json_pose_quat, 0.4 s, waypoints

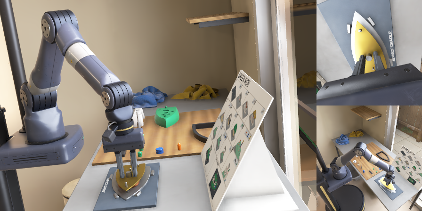R 419 -414 841, 0 0 -100, -100 -1 0, 25. Base. Camera 591 -1496 1269, -6 97 -22, 99 3 -12
{"arm": {"position": [0.419, -0.414, 0.841], "rotation": [0.000, 0.710, -0.704, 0.001], "gripper": 0.025}, "base": [0.000, 0.000, 0.000]}

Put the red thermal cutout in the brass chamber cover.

{"arm": {"position": [0.412, -0.361, 0.899], "gripper": 0.024}}
